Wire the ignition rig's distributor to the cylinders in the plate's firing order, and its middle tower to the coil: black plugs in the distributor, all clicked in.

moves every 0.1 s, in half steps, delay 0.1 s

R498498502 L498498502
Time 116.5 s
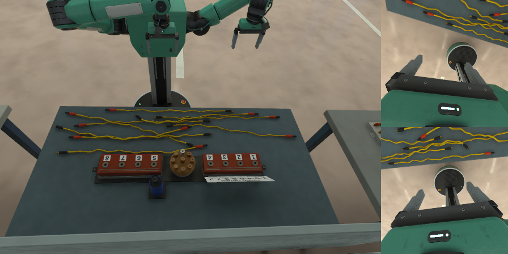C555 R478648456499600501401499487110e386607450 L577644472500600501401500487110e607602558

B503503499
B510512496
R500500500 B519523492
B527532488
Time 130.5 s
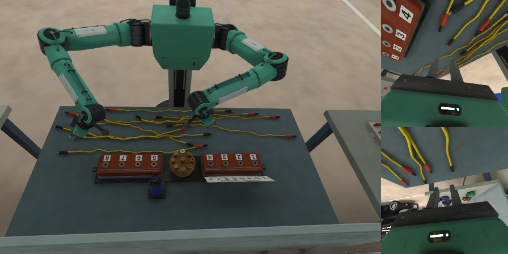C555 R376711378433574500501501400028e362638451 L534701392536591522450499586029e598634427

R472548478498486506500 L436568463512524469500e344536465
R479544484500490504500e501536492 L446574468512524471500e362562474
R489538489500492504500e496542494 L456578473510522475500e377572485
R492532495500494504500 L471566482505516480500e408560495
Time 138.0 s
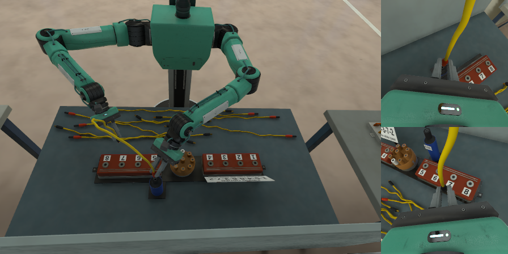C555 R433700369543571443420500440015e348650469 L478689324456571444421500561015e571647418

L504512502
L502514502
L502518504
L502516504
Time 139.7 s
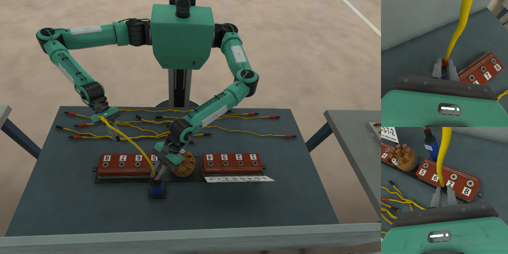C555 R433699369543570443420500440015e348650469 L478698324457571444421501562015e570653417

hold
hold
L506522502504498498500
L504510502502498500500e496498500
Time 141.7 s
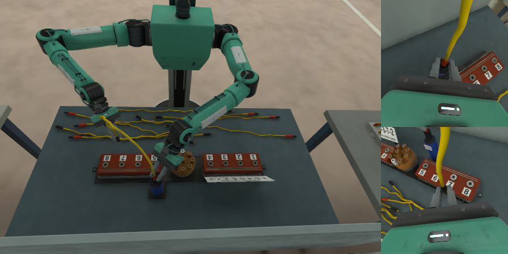C555 R433700369543571443420500440015e348650470 L479698325457571445421500562023e572652418

L530470556498498502506
L528470586e567464515
R512496505500506500500 L522476606e565462519
R534494506500516500500 L516480615e559466520
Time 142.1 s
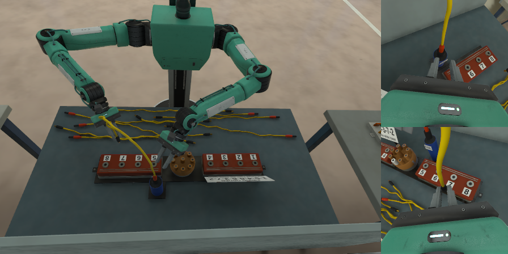C555 R434699369542571443419501441015e348650469 L484692342457570443421500561029e587644421

R562492506500526502500 L518482618502502498500e557472522
R588492508500534502500 L528488614e558478524
R603490511500540500500 L542494609504504498500e564480529
R609488512498544500500 L563498601506506496500
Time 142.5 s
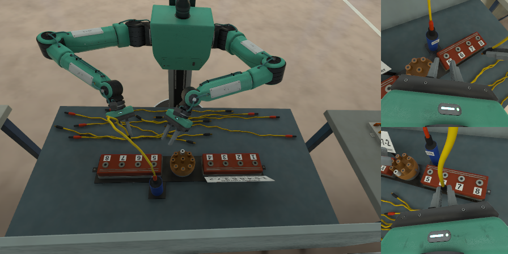C555 R448698370529571436409500459015e354647460 L489690364457571444421500562029e597639425

R611488512498546500500 L580504588509508493500
R609488512500544498500e622482391 L593508573511508493500
R610488510500544498500e638480398 L604512562511510491500
R608488506500544500500e651484409 L609514550511510489500
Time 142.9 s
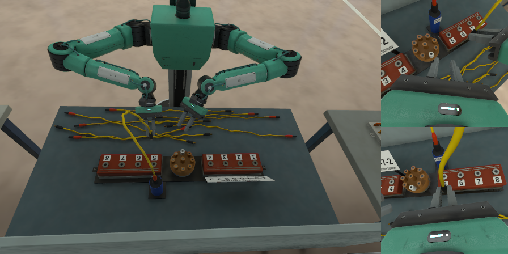C555 R472696372506571430400500492015e376643436 L507691382457576451425500566029e615637435

R605494494500538500500e646492426 L611516542511510489500
R595500467498526500500e632502445 L613518540511510489500
R580504442498514500500e605510463 L612518538511510489500
R568508425500506498500e586516474 L608516536511510489500
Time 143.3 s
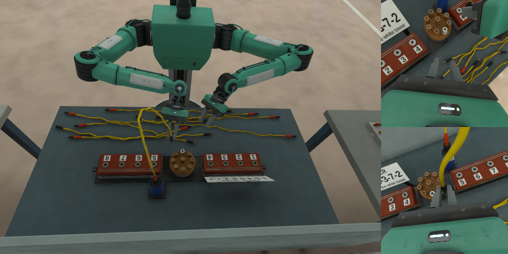C555 R496696365487570430402499518015e412642418 L534695392461584462431500572029e638639455

R551514426e565520483 L594514533509510491500
R532522446 L572512527507508492500
R514522471 L545506517504504494500
R501512488 L518502507
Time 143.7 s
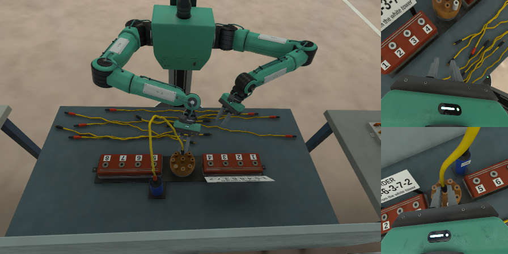C555 R505700354487571431402500519015e422645415 L551698397462587468435500576029e647642466

hold
L498498502
hold
R500498502
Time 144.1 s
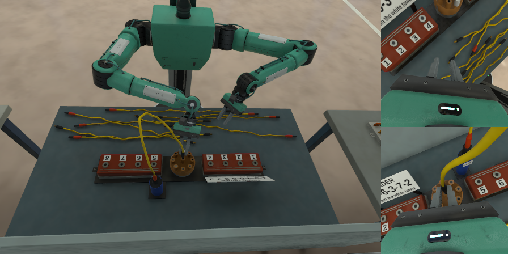C555 R505701353488571430402500518015e423646415 L552698398463588469435500576029e648643468

hold
R496500502 L496498502
hold
L496498502
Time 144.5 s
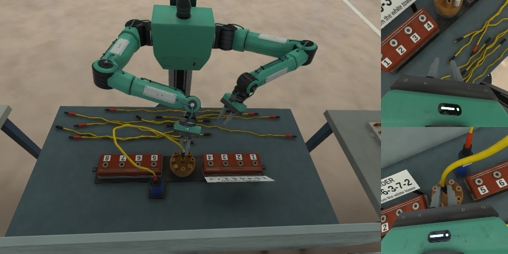C555 R505701353488571430402500518015e423646415 L552698398463588469435500576029e648643467

hold
hold
hold
R500506502
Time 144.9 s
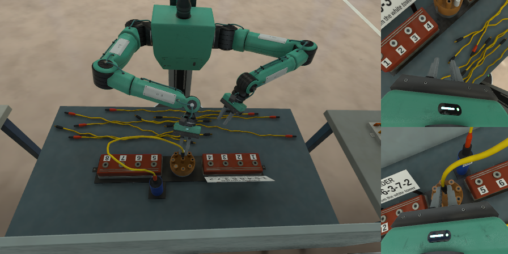C555 R505701353488571430402500518015e423646415 L552698398463588469435500576029e648643467

R500516502
R500516502
R498512502
R498512502
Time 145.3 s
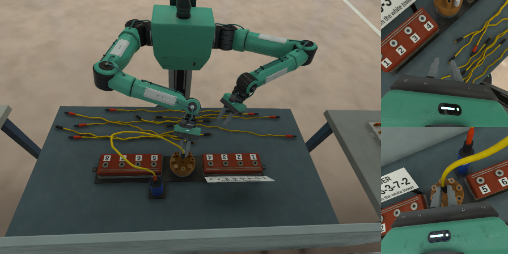C555 R505704353487571430402500518015e423648415 L552698398463588469435500576029e648643467

R498512502
hold
hold
R498510498
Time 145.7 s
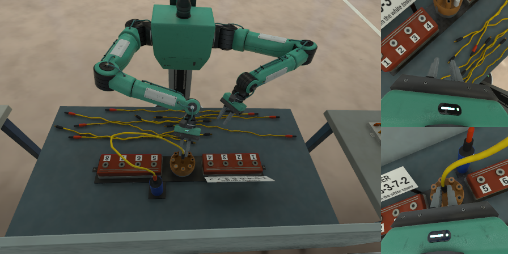C555 R505705353487570430402500518015e424649414 L551698398463587469435500576029e648643467

L498498500
hold
hold
R498520500504500500500
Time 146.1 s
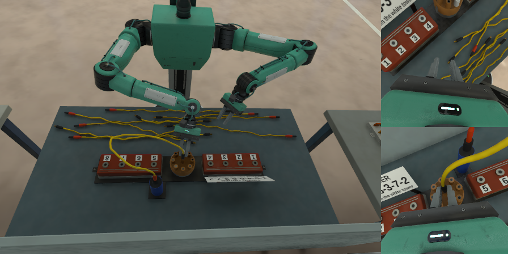C555 R505705353487570430402500518015e424649414 L551698398463588469435500576029e648643467

R498530500
R498538500506498498500e502518498
R498534502508498499500e504512498
R498540502510500499500
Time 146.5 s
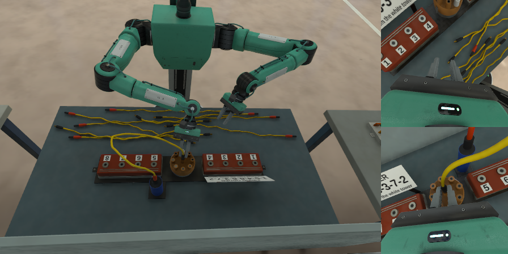C555 R506707353488570430402501518015e424650414 L551698398463587468435500576029e648643467

R498542500
R498540502
hold
hold
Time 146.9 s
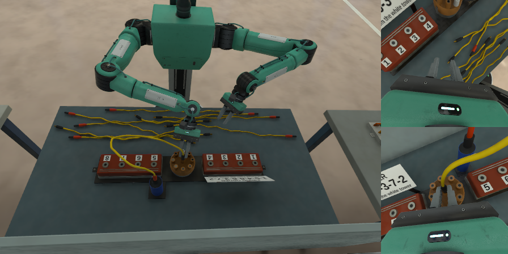C555 R506708353487570430402500518015e424650414 L551698398463587468435500576029e648643467

hold
R498524500508498499500
R498510500504498500500
R498500500502500500500
R498494500
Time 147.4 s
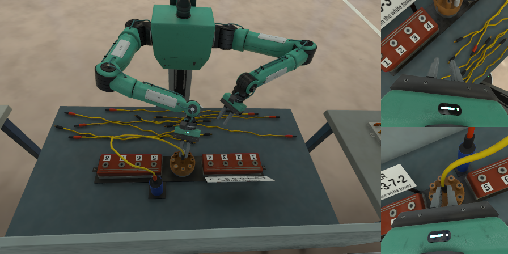C555 R506708353487570430402500518015e424650414 L551698398463588469435500576029e648643467

R498492500
hold
hold
hold
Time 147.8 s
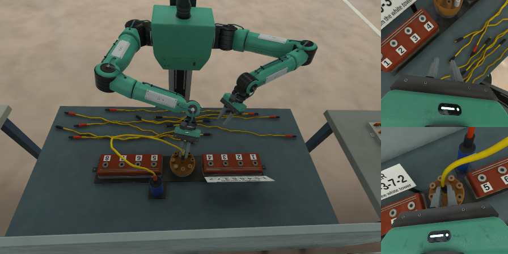C555 R506708353487571431402500518015e424650414 L552698398463588469435500576029e648643467

R498498502500500500500
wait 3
R498498502500500500510
R498498502500500500508
R498496504 L496498502500500498500
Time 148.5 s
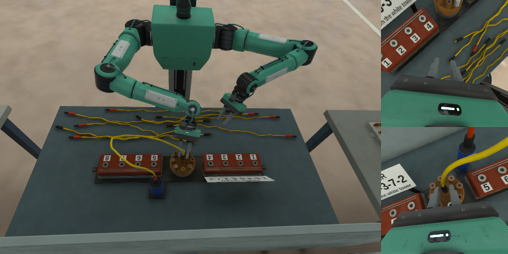C555 R506708353487571431402500519025e424650414 L552698398463588469435500576029e648643467

R502486522498498500500 L492500503502502496500
R507472549500496498506 L484502505507502492500
R507464573512486497500e475478506 L475504506509502489500
R501464592526476498500e457472511 L469504508511504487500
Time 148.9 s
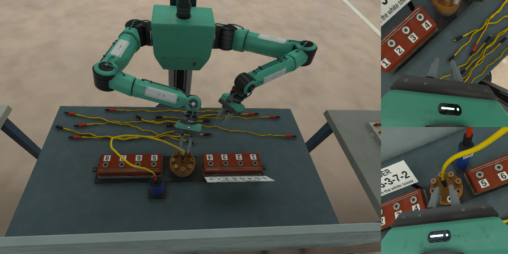C555 R507704360489572432401500515029e423649415 L549699398467590472436500576029e646642465

R472472588532470498500 L463506509513506485500
R437484572536466501500 L459508509513506481500
R408496554536466503500 L455508509514506479500
R391502542534468502500e384506546 L453508511516506479500
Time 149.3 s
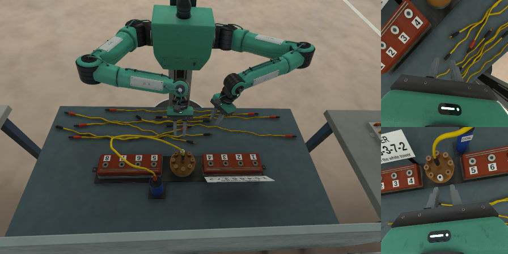C555 R498699377504587450400499492029e408645419 L542701399478596482439500579029e637637454

R383506534532472504500e390508552 L455508511516506479500
R380508527528474506500e402510555 L459508511516506479500
R380510525527474508500 L459508511516506479500
R378508525527474510500 L457508511516506479500
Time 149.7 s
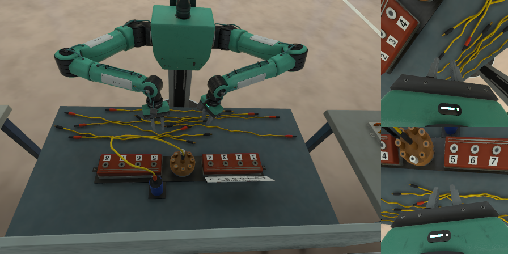C555 R473700384509596472404500471029e383646430 L532702401493600495443500582029e622632441

R378510525527474512500 L457510511514506479500e419486454
R380510523525474512500 L457510509514506479500e419490458
R382508524523474514500 L459508509514506479500e419494462
R380506523523474516500 L461510511514506479500e418498466
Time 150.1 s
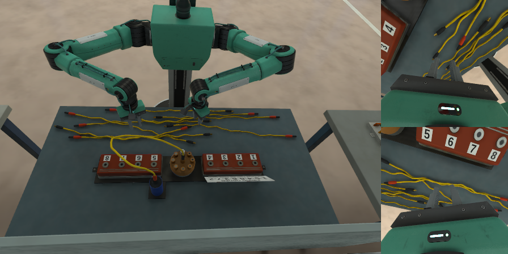C555 R446703389505600492412500452029e367648443 L523705403510599506446500584029e605629431

R380506523525474516500 L461510509514506479500
R382508524523474518500 L461512509512506479500
R380508523521474520500e471500538 L461514509512508479500
R378508523521474522500e475498534 L463518509512508479500
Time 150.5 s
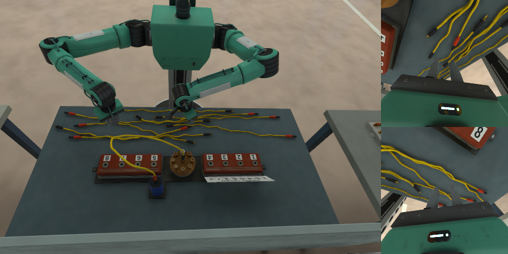C555 R419705394493599509424500435029e358650453 L514707404527595515450500587029e586629424

R378508523521472522500e478502532 L465520510512506477500
R380508523518472523500e480506531 L467522510512506477500
R380514521516472525500e480506533 L467526510512506479500
R380520521518472527500e484506527 L469528508512506479500
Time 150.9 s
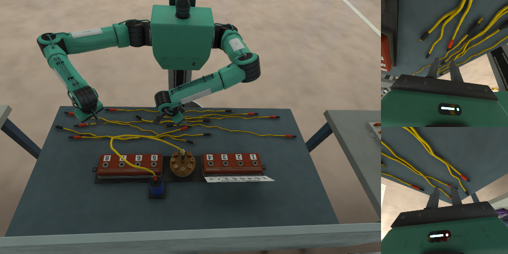C555 R392707399474594520439500420029e352650462 L505712406544587522455500589029e568633420

R384530522516470529500 L471532506510506479500
R386540520516468531500 L475538506510506479500
R396550519514468533500 L479536507507504482500
R407558515512468535500 L486532505505504484500
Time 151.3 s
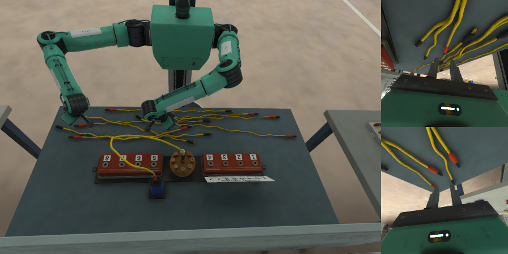C555 R363717403447582523462501407029e347654471 L498721407559576527459500591029e547643419

R429552511508472529500 L492526505505504488500
R453540507505478520500e498506506 L496518506503502492500
R476524504501488512500 L498510502500502496500
R494506502500496506500
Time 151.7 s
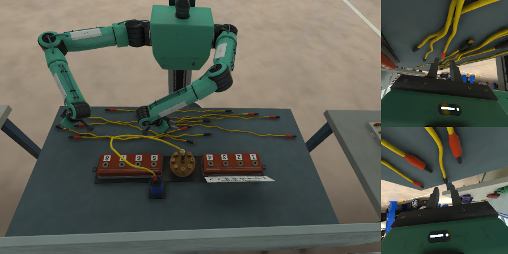C555 R352726405432572517477501403029e346656473 L497725407565571528460500592029e542648420

hold
hold
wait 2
R504496502 L504498502
L506500502
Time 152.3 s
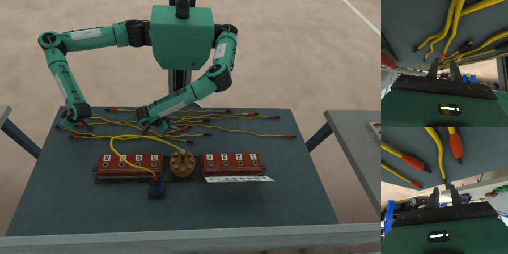C555 R351727405431571516478500403029e346656473 L497725407565571528461500592029e541648420

L506500502
hold
hold
R484504505 L521504510e510494499
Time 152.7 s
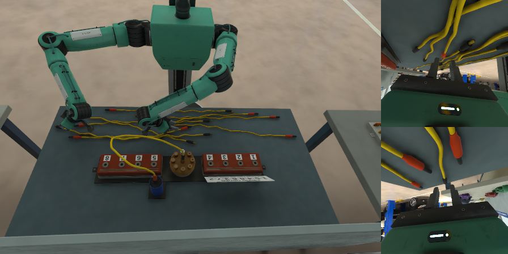C555 R352727405431571516478500403029e346656473 L497726407565571528461500592029e542648420

R463514509500502500500 L543512515500502500500
R451524513500504500500 L557522520500504500500
R451530511498504500500 L559530520500504500500
R467532508 L541536515
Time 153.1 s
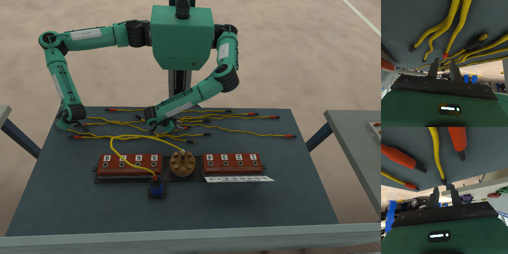C555 R342732407432571518475500403029e344658477 L508730411566571526463500593029e551647418

R488530505 L520534507
R498520502 L506522504
R500510500 L502510502
R502502502
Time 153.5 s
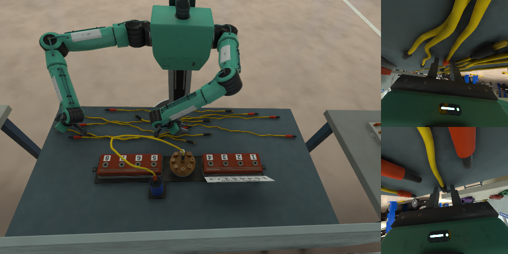C555 R340737407432571517475500403029e344659477 L510736411566570526463500593029e552650418

L502500502
hold
R502500502500500500472 L502500502500500500472
hold
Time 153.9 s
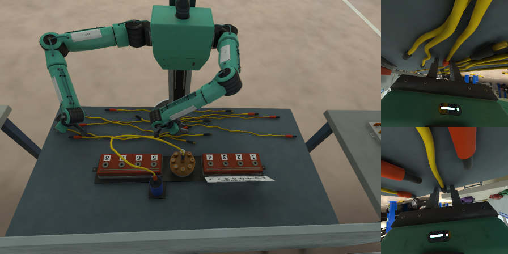C555 R340737407431571517475500403028e344660476 L510736411566570526463500593029e552651418

hold
hold
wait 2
R500474498498500496500 L502474502500500504500e506480500
R500442500497500492500 L502446502497500510500e522458502
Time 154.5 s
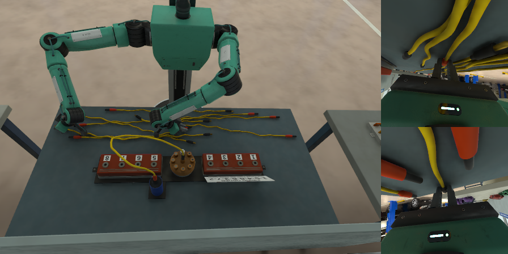C555 R340737408432571518475501403015e344660476 L510736411566570526463501593015e552651418

R504414504493500481500 L502420502493500520500e548438505
R506400506492500469500 L506408504488500529500e569428511
R514408505491500461500 L512414503485498539500e591432517
R524426504489500455500 L516430503483498543500e607450520
